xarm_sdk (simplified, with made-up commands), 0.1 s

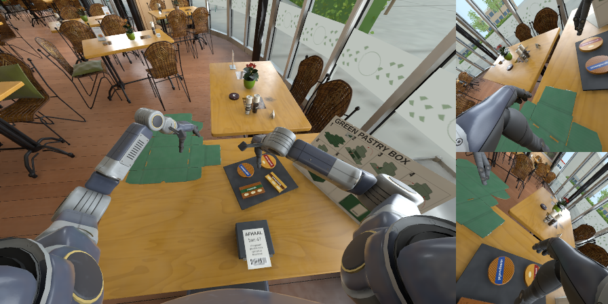R 507 -147 154, 0 0 -100, 100 6 0, 96, tips 15 -12 123, 21 106 124, 4 106 126, -13 107 122, -27 102 103. L 594 149 157, 0 0 -100, -80 60 0, 96, tips 15 12 123, 21 -106 124, 4 -106 125, -13 -107 122, -28 -104 102. Base. Head -3 52. Camera 110 -4 686, 62 -3 -78, -5 -100 0
right.set_servo_cartesian([507.2, -147.1, 153.6, -179.9, 0.2, 93.5])
right.set_gripper_position(850)
right.move_thumb(15.1, -12.2, 123.0)
right.move_index(20.9, 105.9, 124.1)
right.move_middle(4.2, 106.2, 125.5)
right.move_ring(-12.8, 107.2, 121.8)
right.move_little(-27.5, 102.3, 103.3)
left.set_servo_cartesian([594.2, 149.5, 157.2, -179.9, -0.1, -126.5])
left.set_gripper_position(850)
left.move_thumb(15.0, 12.0, 123.1)
left.move_index(21.1, -105.7, 124.2)
left.move_middle(4.0, -106.2, 125.3)
left.move_ring(-12.5, -106.9, 121.6)
left.move_little(-28.1, -104.4, 102.2)
base.move(0.0, 0.0, 0.0)
head.move(-2.9, 51.6)

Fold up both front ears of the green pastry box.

right.set_servo_cartesian([507.3, -147.1, 135.4, -179.9, 0.2, 93.5])
right.move_thumb(15.2, -11.9, 123.1)
right.move_index(20.8, 106.2, 124.2)
right.move_middle(4.2, 106.4, 125.5)
right.move_little(-27.9, 104.3, 102.2)
left.set_servo_cartesian([594.5, 149.5, 138.8, -179.9, -0.1, -126.5])
base.move(-0.2, 0.0, 0.0)
head.move(-2.8, 51.5)
